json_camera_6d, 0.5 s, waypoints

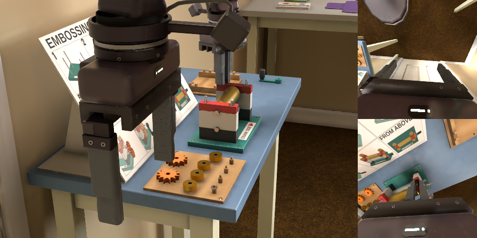R 99 -93 1184, 3 92 39, 68 -30 67, 10. L -37 54 495, 3 92 39, -35 37 -86, 110. Base. Camera 484, -2 -92 -39
{"right": {"position": [0.099, -0.093, 1.184], "rotation": [-0.732, -0.249, 0.634, 0.681, -0.302, 0.667], "gripper": 0.010}, "left": {"position": [-0.037, 0.054, 0.495], "rotation": [0.934, 0.115, -0.337, -0.355, 0.373, -0.857], "gripper": 0.110}, "base": [0.000, 0.000, 0.000]}

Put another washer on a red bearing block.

{"right": {"position": [0.100, -0.093, 1.184], "rotation": [-0.725, -0.250, 0.642, 0.688, -0.297, 0.662], "gripper": 0.022}, "left": {"position": [-0.037, 0.054, 0.494], "rotation": [0.935, 0.115, -0.336, -0.355, 0.374, -0.857], "gripper": 0.110}, "base": [0.000, 0.000, 0.000]}
